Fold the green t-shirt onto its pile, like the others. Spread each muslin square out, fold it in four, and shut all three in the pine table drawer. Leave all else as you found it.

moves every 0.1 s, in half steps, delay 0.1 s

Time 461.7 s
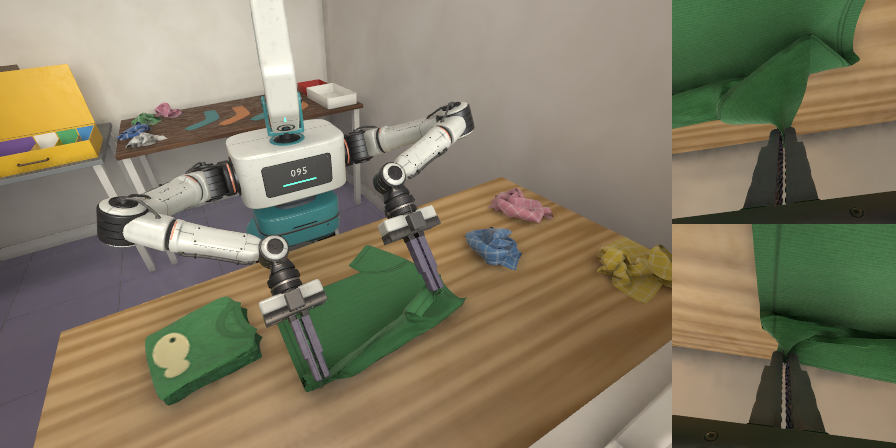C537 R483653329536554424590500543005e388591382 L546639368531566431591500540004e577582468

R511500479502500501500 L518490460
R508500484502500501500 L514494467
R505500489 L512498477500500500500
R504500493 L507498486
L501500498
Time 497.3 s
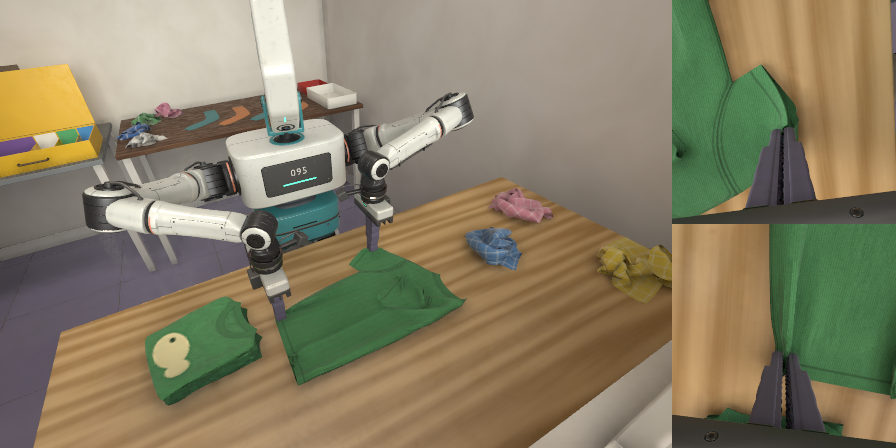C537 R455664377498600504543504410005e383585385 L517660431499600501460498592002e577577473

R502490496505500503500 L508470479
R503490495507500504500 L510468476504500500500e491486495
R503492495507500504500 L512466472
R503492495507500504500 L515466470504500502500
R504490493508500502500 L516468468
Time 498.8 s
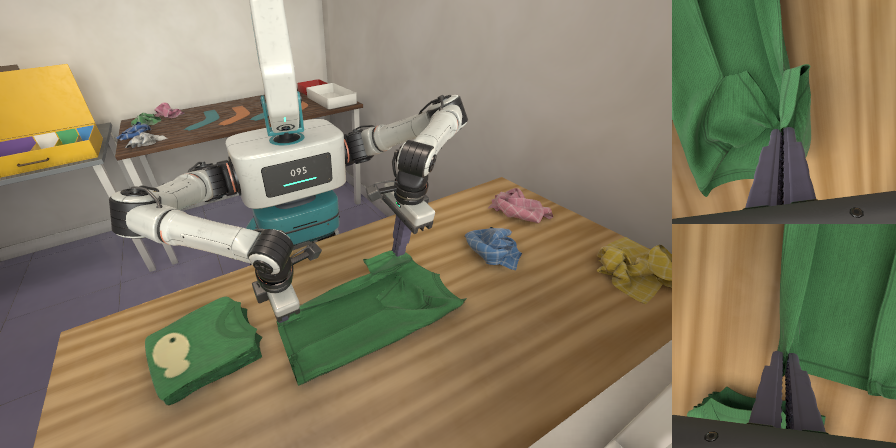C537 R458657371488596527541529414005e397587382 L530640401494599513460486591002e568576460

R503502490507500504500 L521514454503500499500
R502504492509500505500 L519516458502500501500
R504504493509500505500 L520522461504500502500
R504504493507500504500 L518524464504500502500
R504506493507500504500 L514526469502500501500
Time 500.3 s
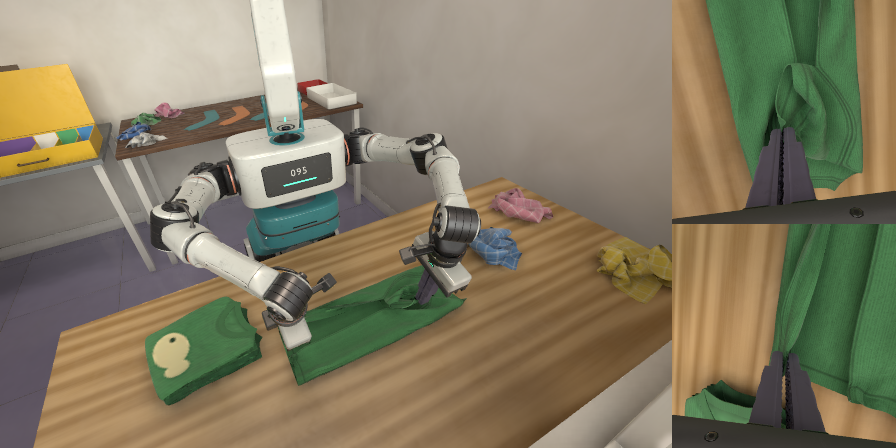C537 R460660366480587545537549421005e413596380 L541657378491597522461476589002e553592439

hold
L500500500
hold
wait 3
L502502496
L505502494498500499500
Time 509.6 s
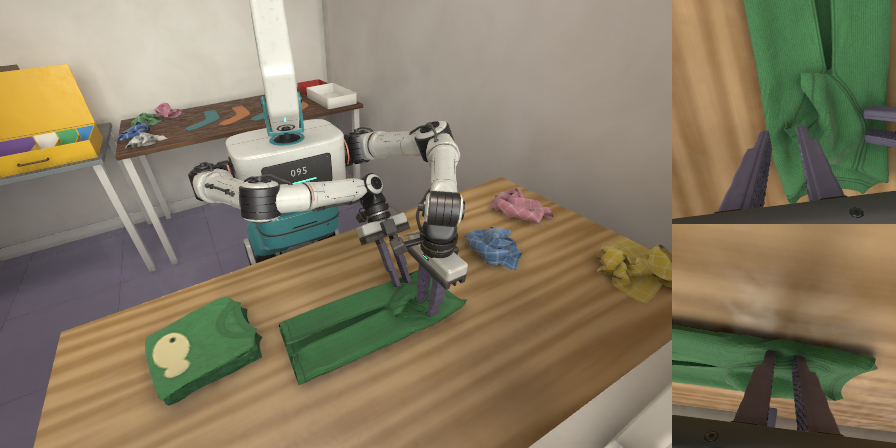C537 R533662396527574438591500541020e453594399 L542654370500600500460500592030e557586444

L501520503
R500504500 L501524503
R500506500 L499528502
L499526502
R500506500 L501520503
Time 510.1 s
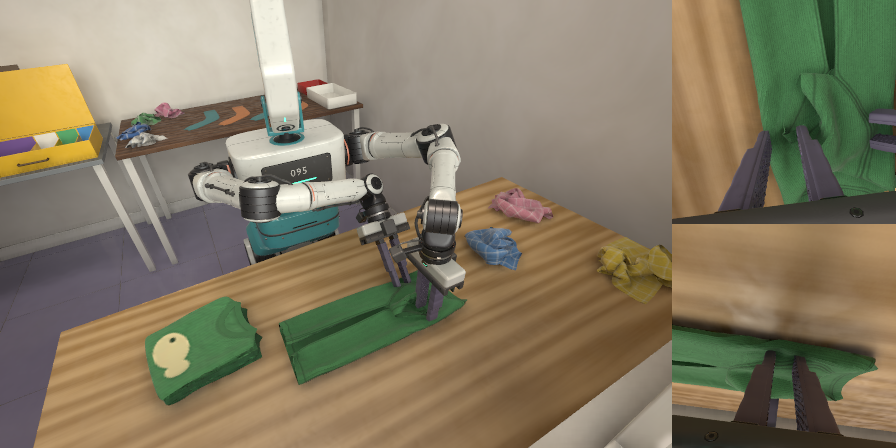C537 R533662396527574438591500540020e453594399 L542660371500600501460500592030e558588444

L501516503500500500492
hold
L499502502500500500490
L498500504
L498500504500500500490
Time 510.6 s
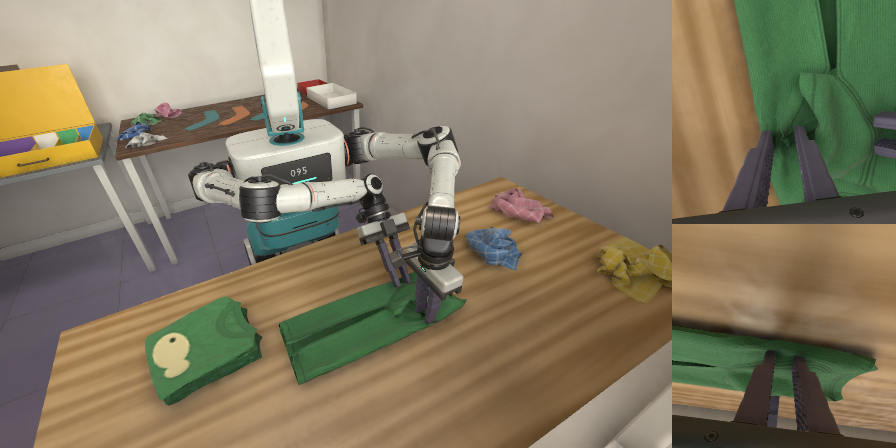C537 R533662396527574438591500540020e453594399 L541663372500600500460500592020e559589444

L497500505500500500490
L497500505500500500495
L499500502500500500495
L500500500500500500495
hold
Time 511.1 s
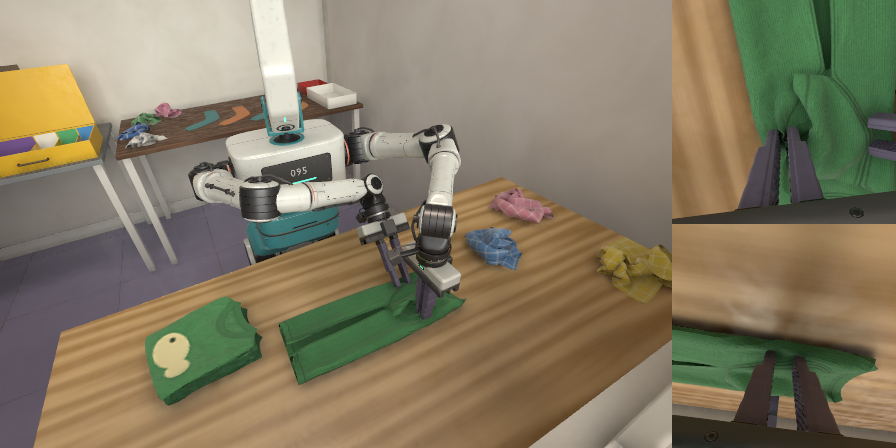C537 R533662396527574438591500540020e453594399 L541663373500600500460500591007e560589445

hold
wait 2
L500502500499500502490
hold
L500500500500500500500
hold
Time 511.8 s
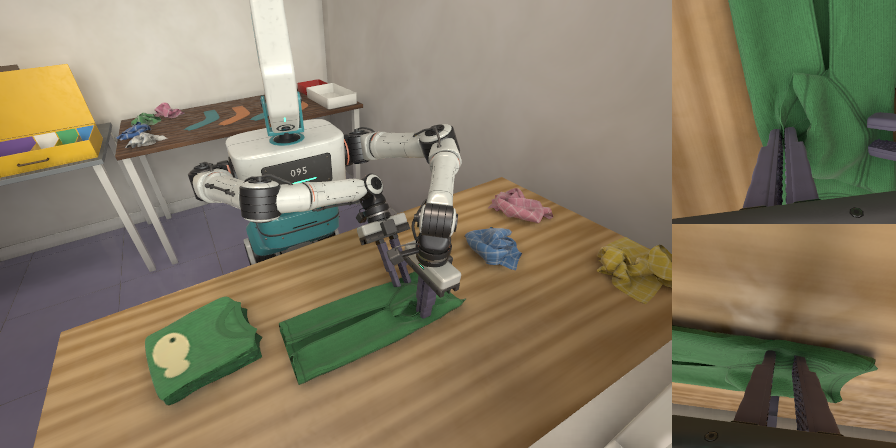C537 R533662396527574438591500540020e453594399 L541663373500600500460500591005e561589445

hold
L501502498
hold
L501500498
L504498497502500501500
L504494496
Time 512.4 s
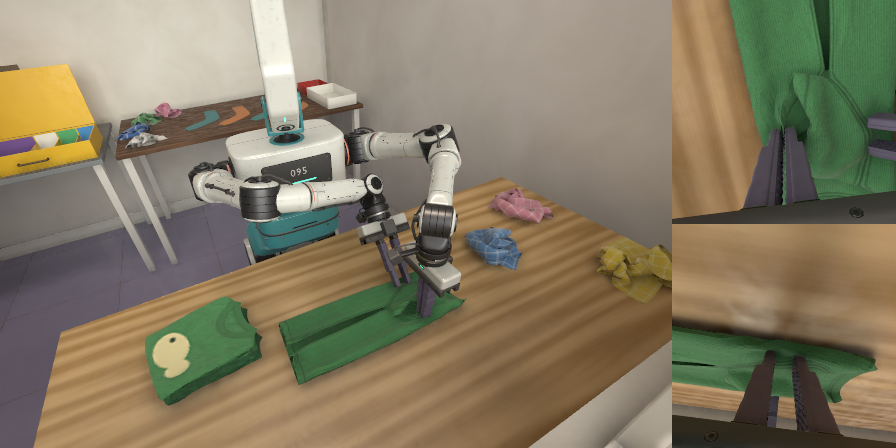C537 R533662396527574438591500540020e453594399 L541662373500600500460500591004e560589445

L505492494504500502500
L506490492505500503500
L505490489
L506490492504500502500
L505492494
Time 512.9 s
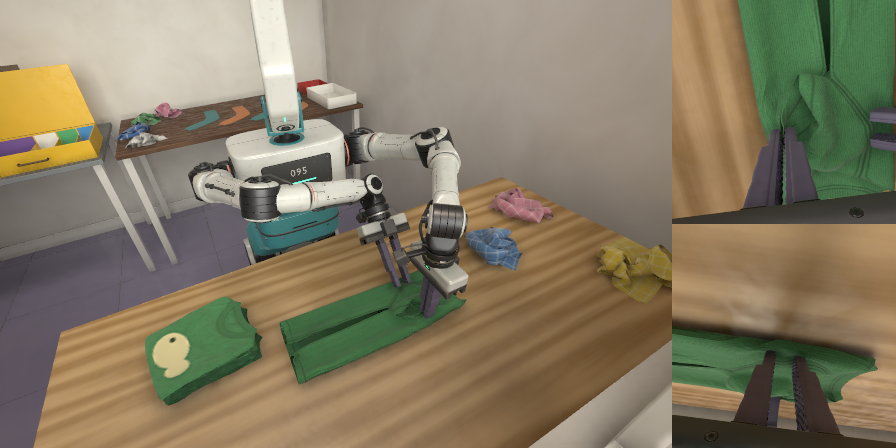C537 R533662396527574438591500540020e453594399 L542660371498600504460496591004e557590442

hold
L502498496
hold
L501500498
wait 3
L504500497
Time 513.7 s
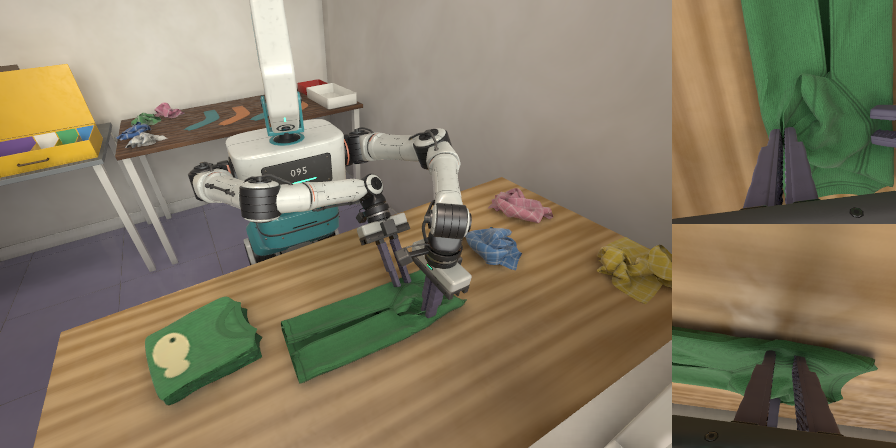C537 R533662396527573438591500540020e453594399 L543659370498600504460495591004e556590441

L506500496
L511500496
L513500496
L515500496
L513500496501500498500
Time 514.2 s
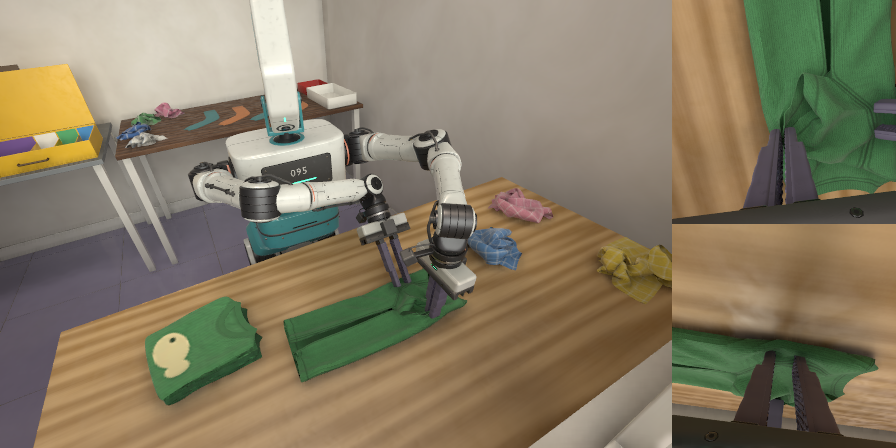C537 R533662396527573438591500541020e453594399 L545659370498600504460495591004e556590441

L512500495
L509500496
hold
hold
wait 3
L498502499
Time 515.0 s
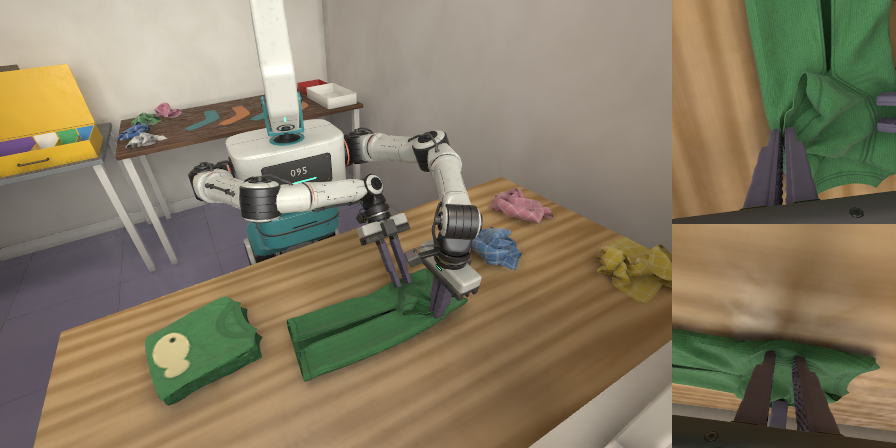C537 R533662396527573438591500541020e453595399 L547659369498600505460494591004e555591440

L495504502496500498500
L491506504
L487506507496500498500
L487508507494500499500
L487508509e512486515
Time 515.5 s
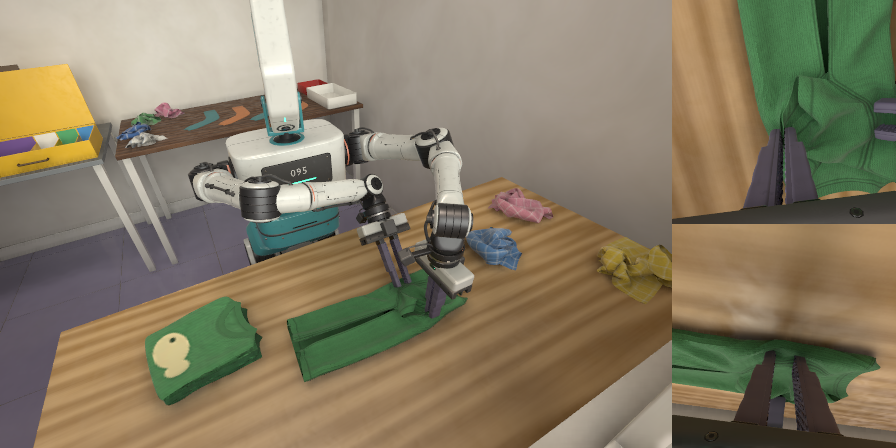C537 R533662396527573438591500541020e453595399 L545660370499600502460498592004e558590442

L489506508498500499500e506488510
L489504504498500499510
L494502504
hold
L500500500
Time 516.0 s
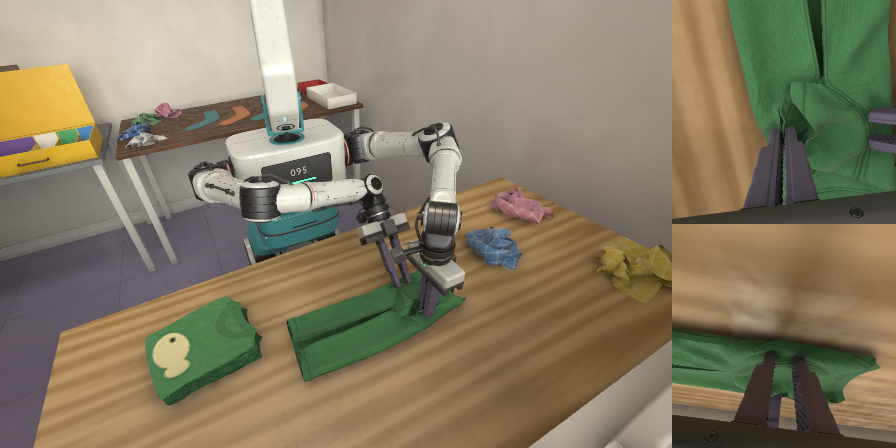C537 R533662396527573438591500541020e453594399 L542661372500600500460500592013e560588445

L501500498500500500506
L500500500
L500498500
L500494500
L500492500
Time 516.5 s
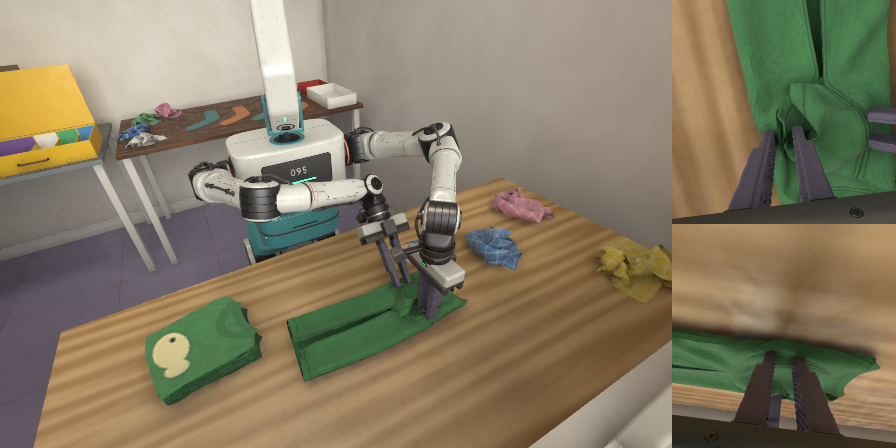C537 R533662396527573438591500541020e453594399 L542660372500600500460500592020e560587445

R497500501 L500492500500498500500
R496494500 L499492497
R496486500 L499488497498498499500
R496478500502500501503 L496484498498496499503
R494474499 L496482498496494498500
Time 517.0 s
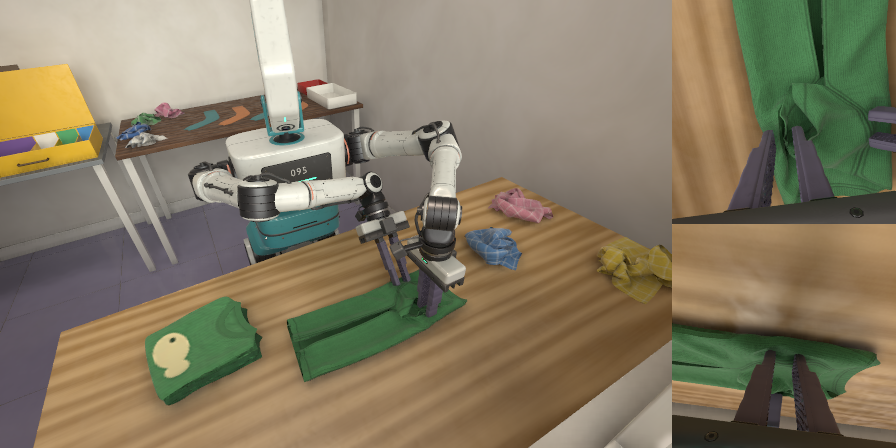C537 R532660396527574438591500541020e452593399 L542658372501600499458501591020e559586445

R494472499500500500504 L496480498496496498504
R494470499 L497478496498496499500
R494470499 L497480496498494499500
R494474499 L496482498
R496476500 L498484499498496499500
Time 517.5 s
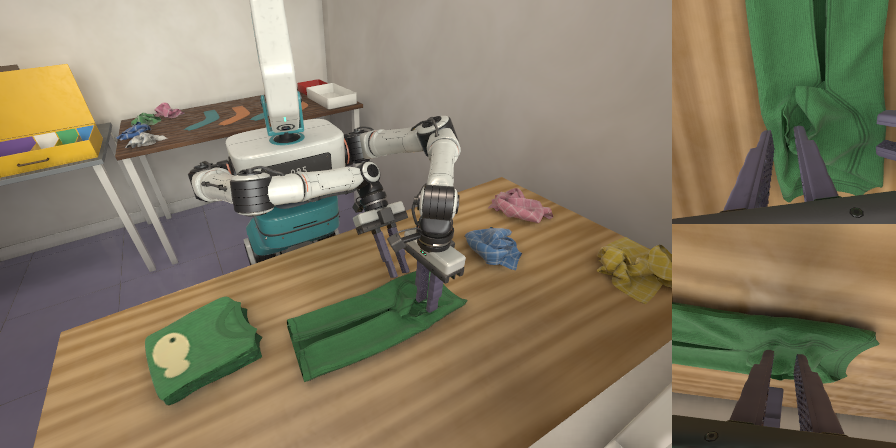C537 R531652396527574439591500541024e450589398 L541652371502600497454504589024e559583446

R496480500 L498486499497496501500
R496486500500500500503 L498490499498498499500
R498492499
L500498500
hold
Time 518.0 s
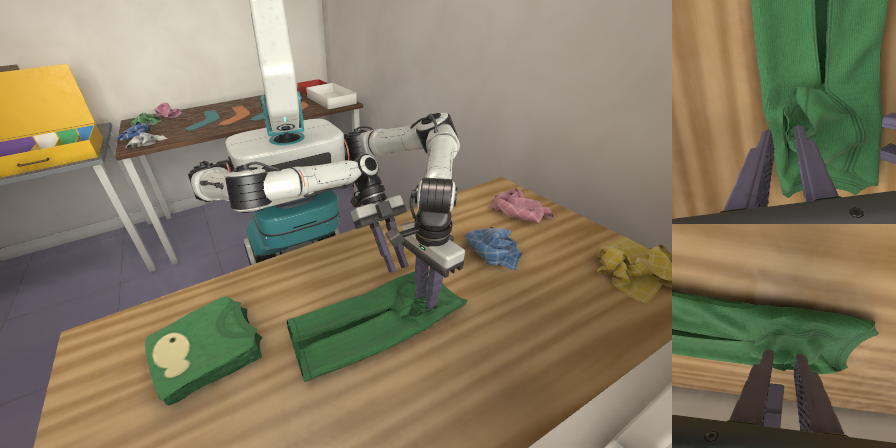C537 R530648396527574439591500541024e448587398 L541649371503600495452505588024e559582446

R500500500500500500503
R500500500500500500503
R500500500500500500503
R500500500500500500503
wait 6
R493502496 L491502495497494501503
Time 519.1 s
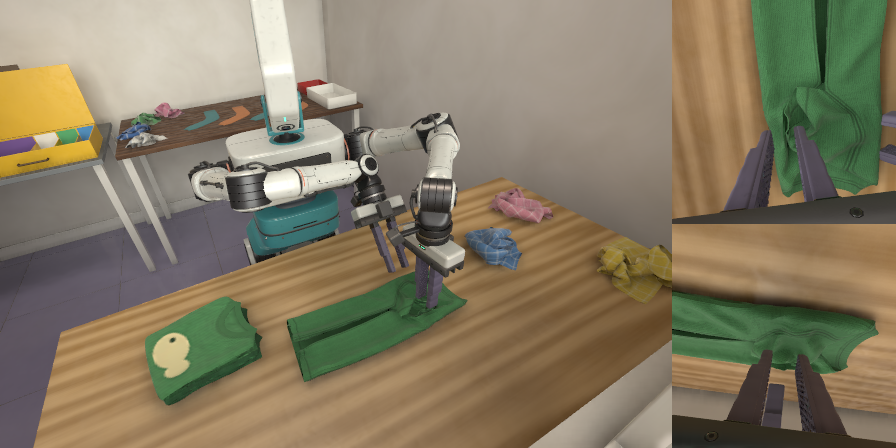C537 R530648396527574439591500541027e448587398 L541649371502600496452505588024e559582446

R484502492 L482502491495488502500
R476502490 L477500488494486504500
R474500489498502499503 L472500488494484504505
R471500486 L469502486494480504500
R468502484498500499504 L468502484492478503500
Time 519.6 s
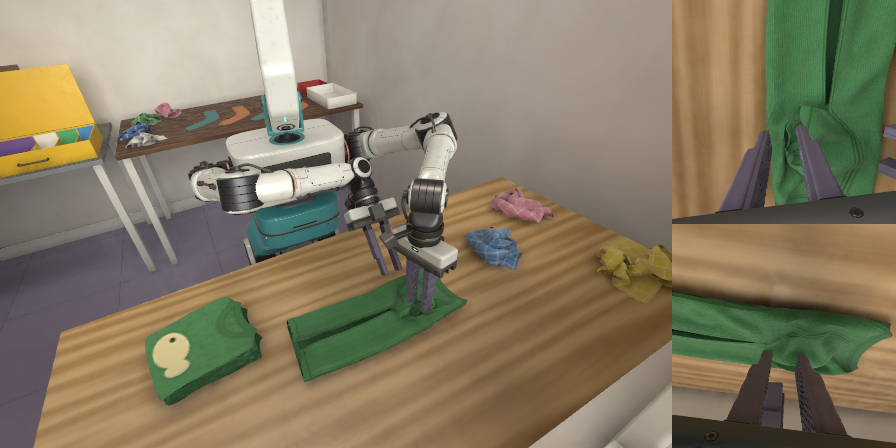C537 R524649394527574438591500540027e444586395 L535650368501600491442508581029e558581446

R465504485e468504479 L464500482491478504500
R463502484498500499500 L462500483491476504504
R460502482 L458502481491472504500
R456502480497500501504 L456502480488472505500e481486493
R454502479497500501500 L453502478488470505500
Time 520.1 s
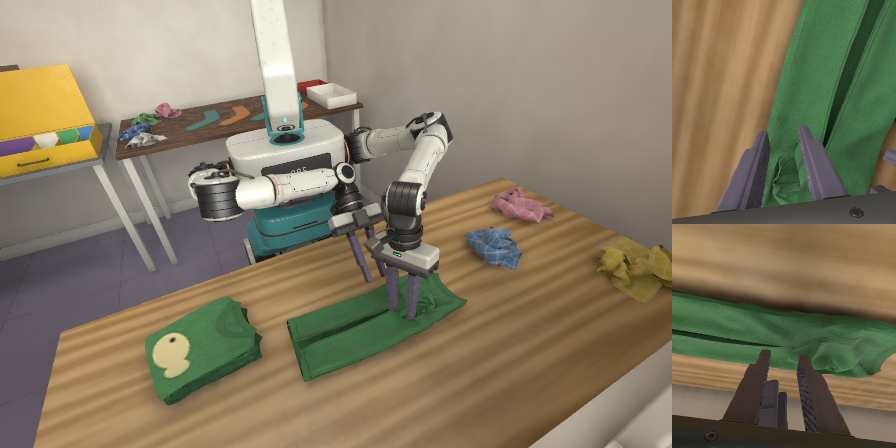C537 R514649389528572437591500541035e435586390 L525650363501599483424512564033e554580444

R453502478498502499500 L453502478488468505504
R451504477498502499500 L452502476488468505500
R451504477496500498504 L452502476487468507500
R451502477 L449502476487468507500
R449502476497500501500 L449502476487468504504
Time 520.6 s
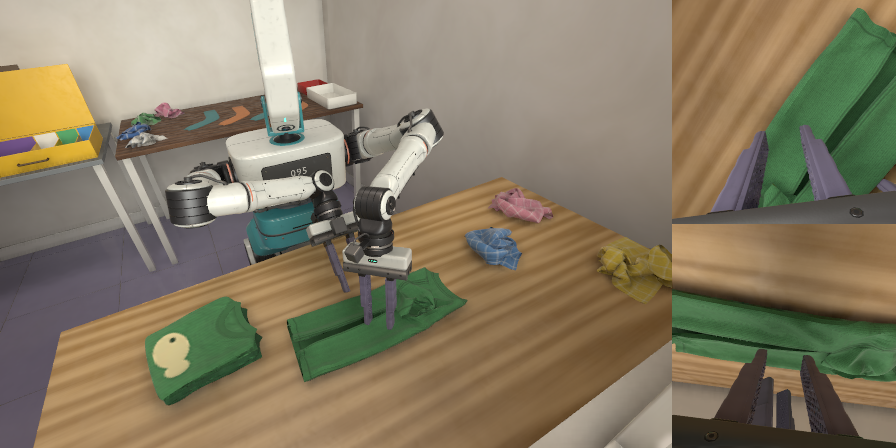C537 R501650383530570435591499541039e423585385 L511651357502596472408512537037e547577441

R449504476497502501500 L449502476487466504500
R451502477498502499504 L451500477488466505500
R451502477498500499500 L454500477488468505500
R453502478 L454502477488470505504
R454502479498500499500 L454502479488470505500
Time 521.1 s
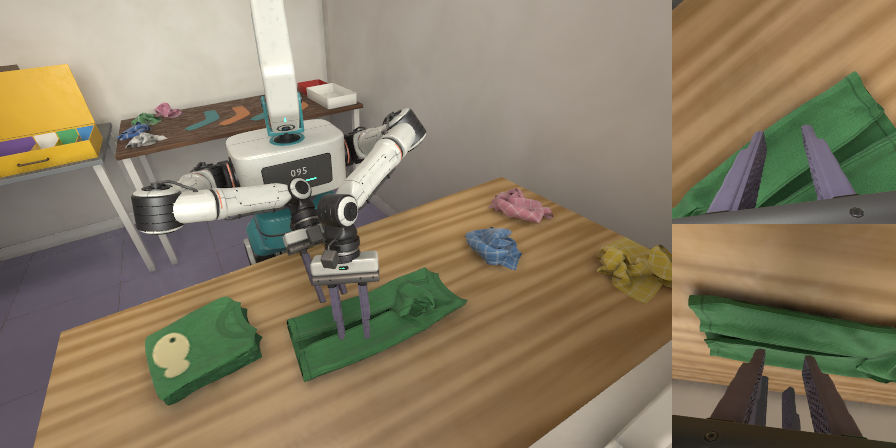C537 R487651377530569434591500541043e407586382 L498651351508593463401511505045e535575437

R456502480496500500504 L458500481488470505500
R458502481 L460500482488472505500
R462502483498502499500 L463500481489474504503
R464502482498502499500 L466502483492476503500
R468502484 L469502486492480503500
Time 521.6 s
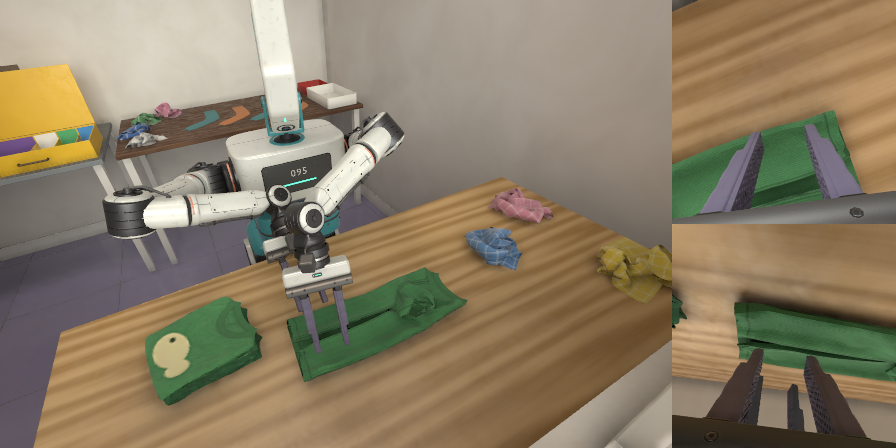C537 R476651371530567432591500540047e393588382 L487651345515589457403505478048e522576434

R480502490 L481502493495488502500e492520489
Le521534486
R502500501500500500500 Le530540486
L501500498e526540489
Le522542488
